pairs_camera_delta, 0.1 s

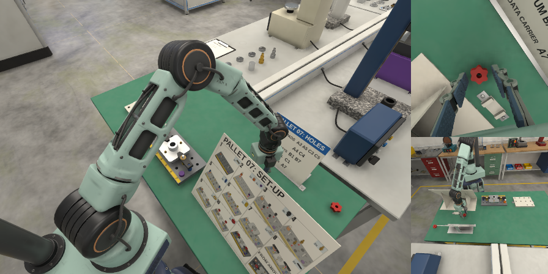R 214 149 862, 2 64 77, 97 -19 13, 52. Base. Camera 1655, -2 -64 -77

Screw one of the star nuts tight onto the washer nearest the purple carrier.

position x=-1 y=+3 z=+4 rotation rx=+0.1 ry=+0.1 rz=-0.1 | base forward=+0 left=+0 turn_left=+0.0
